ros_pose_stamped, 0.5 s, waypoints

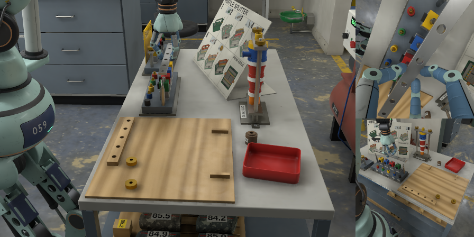R 338 364 158, -1 0 -100, 95 30 -1, 24, tips 0 -25 147, 14 11 144, -15 11 144. Base. Camera 861 -841 634, -34 81 -48, 93 37 -3
pose: {position: {x: 0.3376, y: 0.3642, z: 0.1581}, orientation: {x: -0.590, y: -0.807, z: 0.005, w: 0.003}}
gripper: {position: 0.0241}
thumb: {thumb_x: 0.0000, thumb_y: -0.0246, thumb_z: 0.1465}
index: {index_x: 0.0138, index_y: 0.0109, index_z: 0.1442}
middle: {middle_x: -0.0146, middle_y: 0.0107, middle_z: 0.1438}
base: {forward: 0.0000, left: 0.0000, turn_left: 0.000}

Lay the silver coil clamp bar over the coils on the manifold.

pose: {position: {x: 0.3268, y: 0.3755, z: 0.1532}, orientation: {x: -0.590, y: -0.807, z: 0.004, w: 0.006}}
gripper: {position: 0.0104}
thumb: {thumb_x: 0.0000, thumb_y: -0.0147, thumb_z: 0.1426}
index: {index_x: 0.0104, index_y: 0.0055, index_z: 0.1418}
middle: {middle_x: -0.0116, middle_y: 0.0068, middle_z: 0.1419}
base: {forward: -0.0004, left: -0.0002, turn_left: 0.000}
